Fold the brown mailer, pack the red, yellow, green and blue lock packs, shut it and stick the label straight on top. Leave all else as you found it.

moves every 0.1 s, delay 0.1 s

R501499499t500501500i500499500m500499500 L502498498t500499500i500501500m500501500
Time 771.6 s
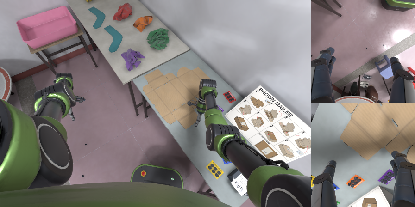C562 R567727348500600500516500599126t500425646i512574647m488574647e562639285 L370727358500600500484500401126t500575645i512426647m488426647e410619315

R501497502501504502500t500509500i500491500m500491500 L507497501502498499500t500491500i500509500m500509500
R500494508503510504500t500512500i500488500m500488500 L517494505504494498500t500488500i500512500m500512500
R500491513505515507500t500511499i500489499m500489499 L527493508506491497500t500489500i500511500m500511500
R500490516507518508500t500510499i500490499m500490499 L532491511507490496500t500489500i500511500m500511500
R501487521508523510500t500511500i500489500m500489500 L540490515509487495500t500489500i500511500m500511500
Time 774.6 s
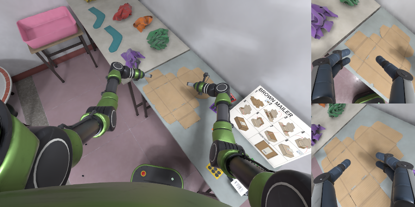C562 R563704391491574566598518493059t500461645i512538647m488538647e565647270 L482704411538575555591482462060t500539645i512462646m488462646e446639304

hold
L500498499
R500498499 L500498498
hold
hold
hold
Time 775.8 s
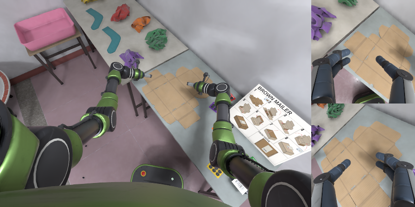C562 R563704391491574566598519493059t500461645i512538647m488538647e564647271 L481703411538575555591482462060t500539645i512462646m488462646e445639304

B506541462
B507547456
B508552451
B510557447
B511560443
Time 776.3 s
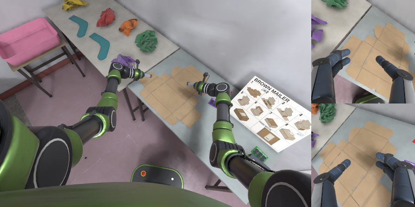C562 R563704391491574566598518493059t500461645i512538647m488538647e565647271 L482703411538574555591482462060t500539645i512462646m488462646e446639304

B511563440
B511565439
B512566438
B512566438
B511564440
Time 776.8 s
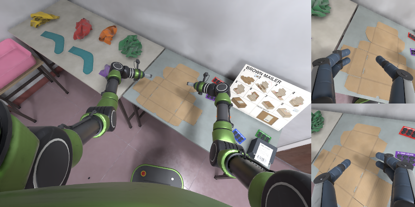C562 R564704391491574566598518493059t500461645i512538647m488538647e565647271 L482704411538574555591482462060t500539645i512462646m488462646e446639304

B511562442
B510558445
B509554449
B508549454
B507543459
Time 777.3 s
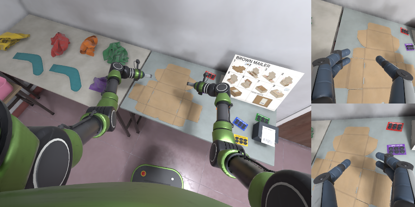C562 R564704391491574566598518493059t500461645i512538647m488538647e566647270 L482704411538574555591482462060t500539645i512462646m488462646e447639304

B505536466
B504529473
B503522480
B502514487
hold
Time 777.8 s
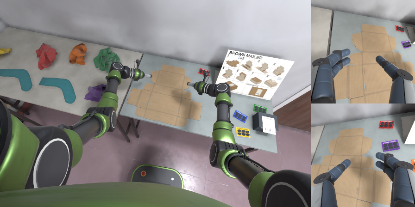C562 R564704391491574566598518493059t500461645i512538647m488538647e566647270 L482704410538574555591482462060t500539645i512462646m488462646e447639303

hold
hold
hold
hold
hold
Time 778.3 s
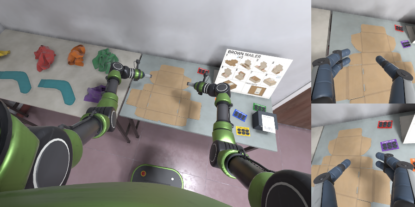C562 R563704391491574566598518493059t500461645i512538647m488538647e565647270 L481704411538575555591482462060t500539645i512462646m488462646e446639304

hold
R500502499e501502502 L500503499e500502503
R501509498e501509502 L501508498e500508502
R501517498e501517502 L501516498e500516502
R500524499e501522503 L500523498e500521503
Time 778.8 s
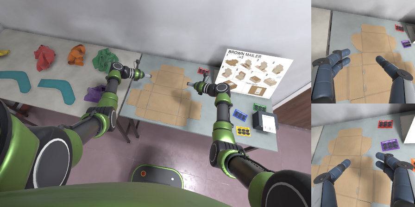C562 R564704391491574566598518493059t500461645i512538647m488538647e565647270 L482704411538574555591482462060t500539645i512462646m488462646e447639304

R500530499e501524504 L500530499e500522505
R499530500e501524504 L499531500e500522505
R500528499e501525503 L500529499e500523504
R500525499e501525502 L500525499e500524503
R500525498e500525502 L500524498e500525502
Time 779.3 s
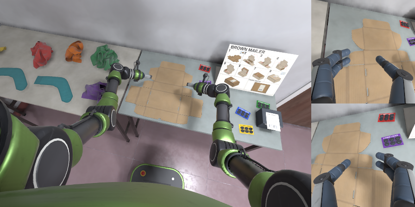C562 R563706391491574566598518493059t500461645i512538647m488538647e565647271 L482706411538574555591482462060t500539645i512462646m488462646e446639304

R500525498e500525502 L500524498e500524502
R500525499e501525503 L500525498e500524503
R500524499e501525503 L500524499e500524503
R500525500e501525503 L500525499e500524503
R500524499e500525502 L500524499e500525502
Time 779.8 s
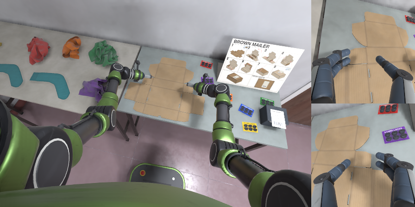C562 R563706391491574566598518493059t500461645i512538647m488538647e565647271 L482705410538574555591482462060t500539645i512462646m488462646e446639304

R500524499e500525502 L500524499e500525502
R500523499e500525501 L500523499e500525502
R500521499e500526501 L500520499e500526501
R500515499e500522501 L500515499e500522500
hold
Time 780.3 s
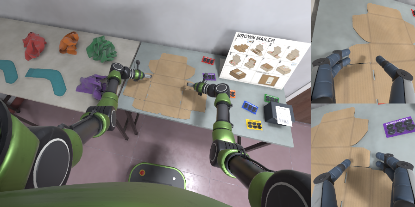C562 R563705391491574566598518493059t500461645i512538647m488538647e565647271 L482705411538574555591482462060t500539645i512462646m488462646e446639304

hold
hold
hold
R494500500 L494500501
R490501502 L489501502
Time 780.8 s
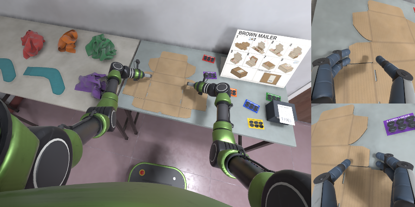C562 R563704391491574566598518493059t500461645i512538647m488538647e565647270 L482704411538574555591482462060t500539645i512462646m488462646e446639304

R490501502 L489501502
hold
hold
hold
hold
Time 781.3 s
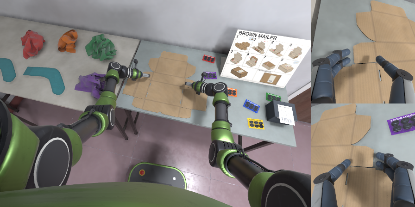C562 R561704392491574566598518493059t500461645i512538647m488538647e565647271 L479704411538574555591482462060t500539645i512462646m488462646e445638305

hold
hold
R500501499 L500502499
R500504499 L500504499
R500506499 L500506499
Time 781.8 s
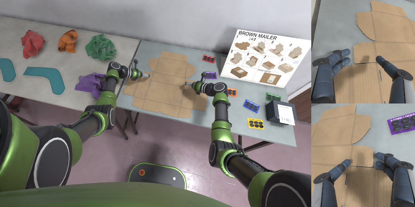C562 R561705392491574566598518493059t500461645i512538647m488538647e564647271 L479705411538574555591482462060t500539645i512462646m488462646e445638305

R500507499 L500506499
R500506499 L500506499
R500506499 L500506499
R500506499 L500506499
R500499499 L500498498
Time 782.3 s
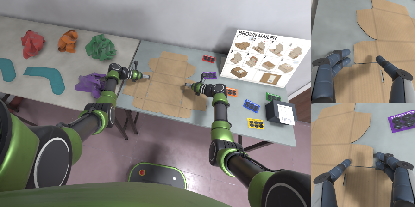C562 R561707392491574567598518493059t500461645i512538647m488537646e565646272 L479707412538574555591482462060t500539645i512462646m488462646e445637307

hold
Rm500502501
hold
R500499498 L500499499
hold
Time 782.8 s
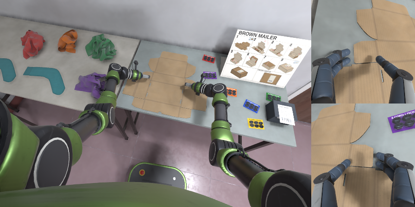C562 R561707392491574566598518493059t500461645i512538647m488537647e565646271 L479707411538575555591482462060t500539645i512462646m488462646e445638306

R500499497 L500499497
R500500491500500501500 L500499491
R501501482m500501500 L501500483500500499500
R503501471 L503499473
R505501463 L505499464
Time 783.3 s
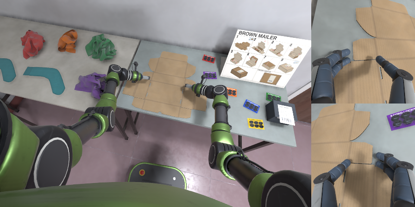C562 R561707388491574566598519493059t500461645i512538647m488538647e564647269 L479707408538574555591481462060t500539645i512462646m488462646e445639303

R507501459m500502500 L507500459
R508501459 L509500459
R508501461 L509500461
R507501464m500503500 L508500464
R506501468 L507500468
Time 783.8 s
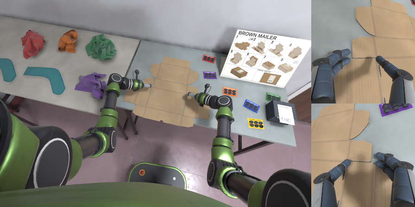C562 R564707373491574566598519493059t500461645i512538647m488537646e562652254 L482707393538574555591481462060t500539645i512462646m488462646e446648286

R505501473 L506500473
R503501482m500503500 L504500482
hold
hold
hold
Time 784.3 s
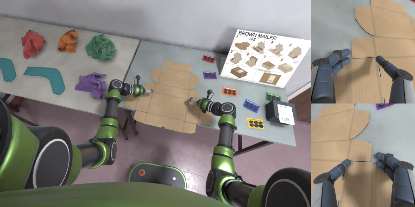C562 R566707365491574566598519493059t500461645i512538647m488538646e560654246 L484707384538574555591481462060t500539645i512462646m488462646e447652276

Rm500503501
hold
B495500500
B484501500
B474502500
Rm500504501 Lm500499501 B472502500
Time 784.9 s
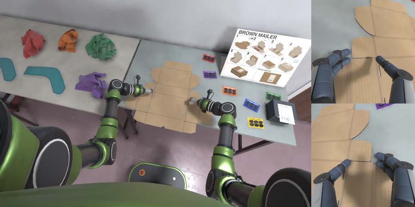C562 R566707364491574566598518493059t500461645i512538647m488538646e559653244 L483707383538574555591481462060t500539645i512462646m488463646e447651273

B482501500
R500501500
Rm500500499
Rm500498499
Rm500498500
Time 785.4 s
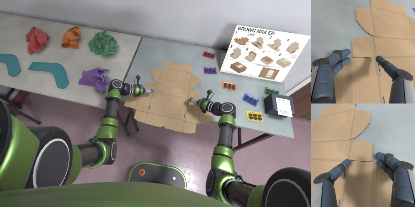C562 R566707365491574567598519493060t500461645i512538647m488540647e560654247 L484707385539574555591481462060t500539645i512462646m488462647e447652277

Lm500499500
hold
hold
hold
hold
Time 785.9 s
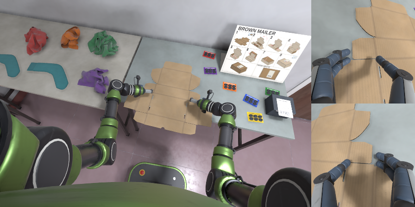C562 R566707364491574566598519493059t500461645i512538647m488538647e560654246 L484707384538574555591481462060t500539645i512462646m488462647e447652276

hold
hold
R504490505497501505500t500502500i500498500m500499500 L504487493500499501500t500502500i500498500m500498500
R508482511494503510500t500505500i500495500m500495500 L508477485500499503500t500510500i500490500m500490500
R512481515490505517500 L515479469500498505500t500515500i500485500m500485500
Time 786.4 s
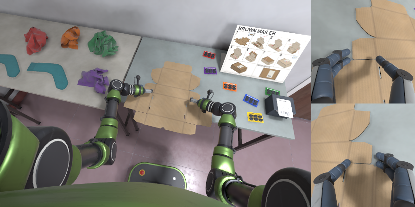C562 R566706364490575566598520492059t500461645i512537647m488538647e560653246 L484706384538574555591481462061t500539645i512462646m488462647e447652275

R513489512488506521500t500505500i500495500m500495500 L520488455500497507500
R514494510486507524500 L523497445500495508500
R514497508485507525500t500510498i500492499m500492499 L523499442500495509500t500502500
R514497508485507525500t500503500i500497500m500497500 L523500441500495509500
R514498509485507525500t500499500i500501500m500501500 L523501441500496508500
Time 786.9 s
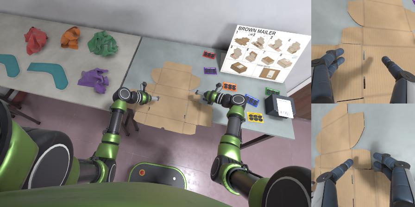C562 R571702370472580553586545478044t500469645i512530646m488531647e567651258 L492701366527578556594491468090t500554645i512447647m488448647e447654255

R514498509485507525500t500496501m500503500 L523501441499496508500
R512500509486506523500i500502500m500502500 L523502442499496508500
R506506507490505517500 L521504446500496508500
R499512504494503510500 L519508453500497507500
R496511501 L512516468500498504500
